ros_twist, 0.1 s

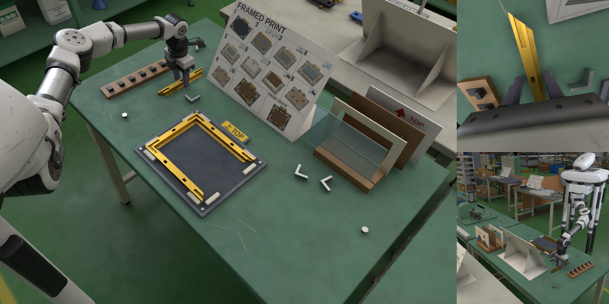R 888 133 18, -1 0 -100, -28 -96 0, 44. Base. Camera 91 -531 931, 52 30 -80, 51 -86 1

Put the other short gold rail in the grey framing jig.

twist: {linear: {x: -0.002, y: 0.000, z: -0.005}, angular: {x: 0.00, y: 0.00, z: 0.00}}
gripper: {position: 0.004}
cmd_vel: {linear: {x: 0.000, y: 0.000}, angular: {z: 0.00}}
